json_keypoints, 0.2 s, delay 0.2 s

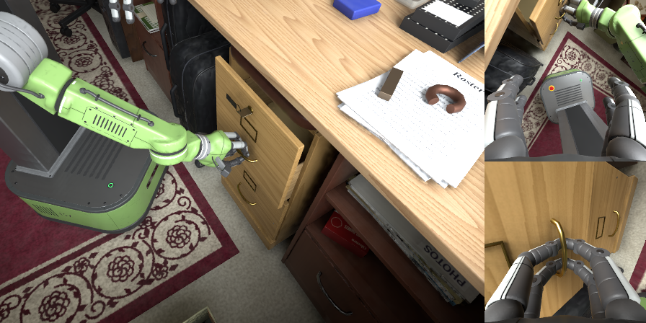R 552 -38 69, 54 54 -65, -45 -46 -76, 0, tips 18 -6 146, 18 2 145, -18 3 144, -18 -5 146. L 299 73 380, 13 -21 -97, -24 -95 18, 126, tips 18 74 147, 18 -74 147, -18 -74 147, -18 74 147. Camera 626 -528 736, -8 57 -82, 98 21 5
{"right": {"points": [487.1, -102.8, 146.7, 556.6, -33.5, 76.9, 547.5, -42.7, 61.6], "thumb": [18.4, -5.9, 146.0], "index": [18.4, 1.6, 144.5], "middle": [-18.4, 2.6, 144.4], "ring": [-18.4, -5.0, 145.7]}, "left": {"points": [283.3, 98.7, 496.5, 281.2, 3.7, 393.1, 316.6, 143.1, 367.4], "thumb": [18.4, 74.0, 146.6], "index": [18.4, -74.1, 146.5], "middle": [-18.4, -74.1, 146.5], "ring": [-18.4, 74.1, 146.5]}}

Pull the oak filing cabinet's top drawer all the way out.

{"right": {"points": [418.6, -170.4, 148.0, 487.3, -102.1, 76.5, 477.9, -111.4, 61.4], "thumb": [18.4, 25.8, 124.3], "index": [18.4, -36.4, 113.5], "middle": [-18.4, -35.6, 113.6], "ring": [-18.4, 35.7, 112.9]}, "left": {"points": [282.3, 97.8, 496.8, 280.5, 2.8, 393.3, 315.9, 142.2, 367.9]}}
